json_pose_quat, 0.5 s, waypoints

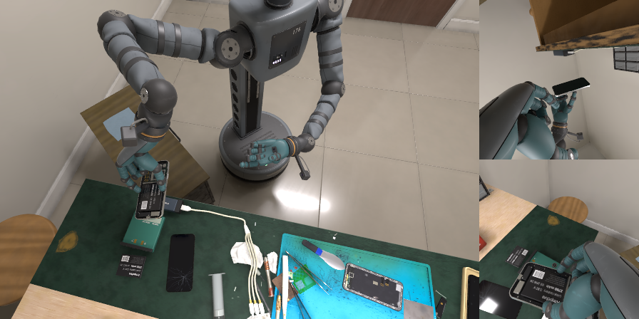R 298 -540 159, 53 -11 -84, -54 -81 -22, 33, tips 15 14 124, 15 78 125, 6 45 63, -10 42 56, -22 42 52. L 357 -275 96, 22 -60 77, 48 75 45, 46, tips 15 -5 124, 15 -89 125, 6 -43 74, -10 -40 66, -21 -39 60. Camera 573 -455 677, -38 22 -90, 54 84 -2
{"right": {"position": [0.298, -0.540, 0.159], "rotation": [0.030, -0.911, 0.303, -0.278], "gripper": 0.033, "thumb": [0.015, 0.014, 0.124], "index": [0.015, 0.078, 0.125], "middle": [0.006, 0.045, 0.063], "ring": [-0.010, 0.042, 0.056], "little": [-0.022, 0.042, 0.052]}, "left": {"position": [0.357, -0.275, 0.096], "rotation": [0.918, 0.284, 0.184, -0.207], "gripper": 0.046, "thumb": [0.015, -0.005, 0.124], "index": [0.015, -0.089, 0.125], "middle": [0.006, -0.043, 0.074], "ring": [-0.010, -0.040, 0.066], "little": [-0.021, -0.039, 0.060]}}

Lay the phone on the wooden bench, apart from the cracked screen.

{"right": {"position": [0.265, -0.713, 0.070], "rotation": [-0.074, -0.915, 0.287, -0.272], "gripper": 0.018, "thumb": [0.017, 0.037, 0.120], "index": [0.018, 0.053, 0.120], "ring": [-0.010, 0.042, 0.057], "little": [-0.021, 0.041, 0.052]}, "left": {"gripper": 0.047, "thumb": [0.015, -0.004, 0.124], "index": [0.015, -0.088, 0.125], "ring": [-0.010, -0.040, 0.065]}}
